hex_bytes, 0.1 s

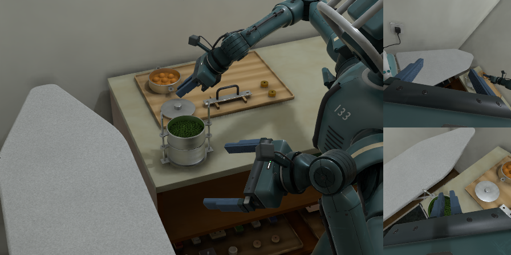R -51 994 1487, -70 71 9, 13 0 99, 14. L 37 749 849, -81 39 43, 34 -28 90, 110. Base. Camera 1199, -1 60 80, 100 2 0

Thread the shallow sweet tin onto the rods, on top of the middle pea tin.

8409178417C57EF859DEE800800800800800800000800800800
